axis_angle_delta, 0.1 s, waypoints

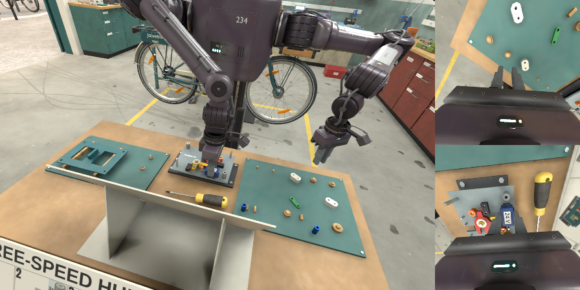R 416 42 54, 0 0 -100, 100 0 0, 25. L 293 388 95, 0 0 -100, 57 -82 0, 18. Base. Camera 908 144 548, -78 -15 -61, -25 97 8

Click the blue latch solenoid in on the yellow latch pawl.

right position: 0.0 -0.1 -0.6; rotation: 0.41 -0.09 -0.91 0.3; gripper: 1.4
left position: 0.0 0.0 0.0; rotation: -0.54 0.83 -0.12 0.4
base: 0.1 0.0 0.0
